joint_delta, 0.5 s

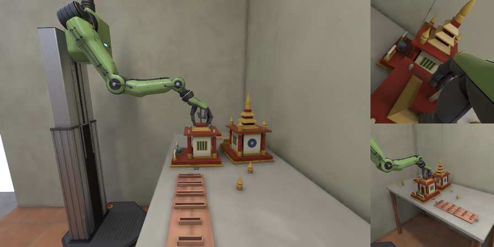R joints 25 0 70 -57 1, 630 -154 192, 1 1 -100, 100 -1 1, 46, tips 16 16 124, 24 78 126, 6 78 125, -10 35 64. Torso joints 927. Base. Camera 564 -989 354, -1 98 -19, 100 1 -3

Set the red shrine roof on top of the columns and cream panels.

R497500507496500511t500493500i500507500m500508500r500500500 B500500500
